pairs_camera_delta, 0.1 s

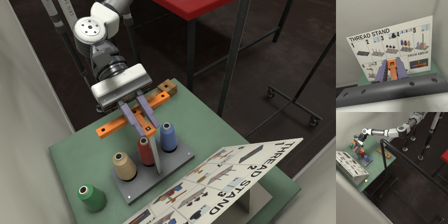R -42 31 404, 54 84 -8, -81 49 -32, 23. Base. Camera 1379, -7 -62 -79

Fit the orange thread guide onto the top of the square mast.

position x=+1 y=+6 z=+7 rotation rx=+0.0 ry=+0.0 rz=+0.0 grip=-22 | base forward=+0 left=+0 turn_left=+0.0
